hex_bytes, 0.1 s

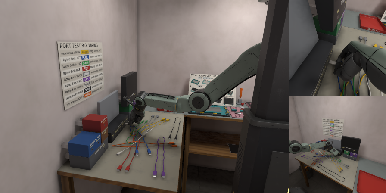R -93 526 1168, -45 89 -2, 30 18 94, 0, tips 22 47 129, 25 65 131, 8 54 76, -14 51 68. Base. Camera 545, 0 27 96, 100 -1 0

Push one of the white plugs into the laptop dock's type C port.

8117FB80D800800800FFD800800800800800800800800800800800800800800800
